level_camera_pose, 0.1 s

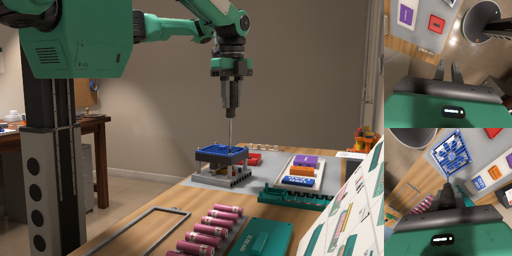R 108 71 901, 0 100 0, 83 0 56, 29. L 107 -133 1274, -1 100 -1, -98 0 18, 18. Base. Camera 309, 0 15 99, 100 1 0
R527518475500600500583500556029 L527467569499600499402500518018 B500500500

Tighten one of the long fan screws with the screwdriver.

R526518475499600501599501510000
